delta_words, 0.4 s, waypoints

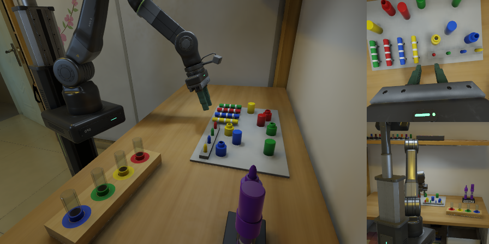R 74 269 685, 30 95 -11, -35 0 -94, 34. Base. Camera 370, -2 44 90, 100 5 0

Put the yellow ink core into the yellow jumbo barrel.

R right 28 down 26 away 38 ccw 1 tipright 1 B500500500
